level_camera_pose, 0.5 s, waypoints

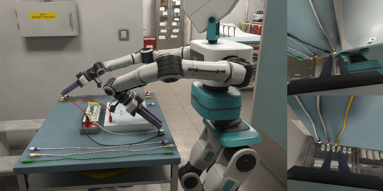R -479 467 1444, -84 54 -7, 8 -1 -100, 23. L 58 480 1020, 75 67 -1, 1 0 100, 23. Base. Camera 523, 0 32 95, 100 2 0
R380617611416554493508499400023 L515620505575567499501500600023 B500500500

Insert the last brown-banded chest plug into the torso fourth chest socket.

R379621611416553494508500400023 L514620505
